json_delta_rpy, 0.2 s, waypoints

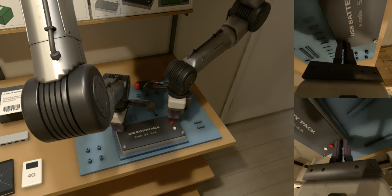R 4 -82 63, 0 0 -100, 91 -42 0, 8. L 2 116 63, 1 0 -100, -90 45 -1, 8. Base. Camera -503 213 688, 67 -25 -69, -31 -95 4

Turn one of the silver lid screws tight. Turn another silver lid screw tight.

{"right": {"position": {"x": 0.2, "y": -0.2, "z": 0.2}, "rotation": {"roll": 0.0, "pitch": 0.0, "yaw": -7.3}, "grip": 0.00}, "left": {"position": {"x": 0.0, "y": -0.1, "z": 0.1}, "rotation": {"roll": 0.0, "pitch": 0.0, "yaw": -7.3}, "grip": 0.00}, "base": {"forward": 0.0, "left": -0.1, "turn_left": 0.0}}
